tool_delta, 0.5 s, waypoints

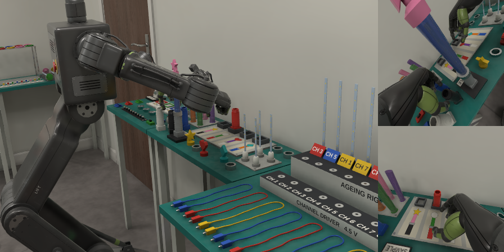R 77 487 1661, -17 87 47, 94 0 33, 27, tips 15 18 124, 15 76 125, 6 43 74, -10 40 66, -21 39 60. L -103 485 1785, 0 100 0, -99 0 -13, 26, tips 15 -18 124, 15 -75 125, 6 -43 75, -10 -40 66, -22 -39 60. Base. Camera 1352, -2 31 95, 100 6 0

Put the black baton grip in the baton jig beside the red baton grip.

R500500500500500500499t500500500i500500500m500500500r500500499l500500500 L500500530501500499486t501493499i501507500m500500499r500500500l501500499 B500500500
